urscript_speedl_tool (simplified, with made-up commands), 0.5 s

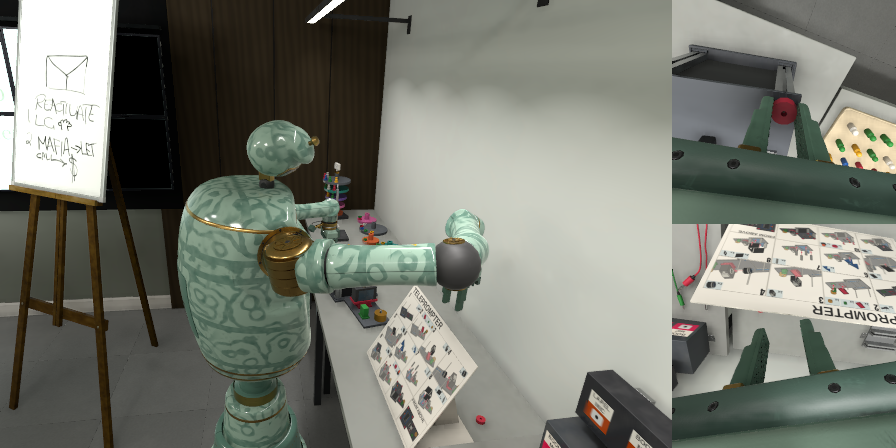R 329 560 965, 0 100 0, -52 0 85, 34. L -2 764 1695, 0 100 0, -28 0 96, 24. Base. Camera 919, 1 35 94, 100 -4 0

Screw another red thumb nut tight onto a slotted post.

right: speedl(in_tool([0.000, 0.000, 0.000, 0.00, 0.00, 0.00]), a=5)
right: rq_move(176)
left: speedl(in_tool([0.001, -0.001, 0.000, 0.00, 0.01, 2.00]), a=5)
left: rq_move(225)
set_base([0.000, 0.000, 0.000])
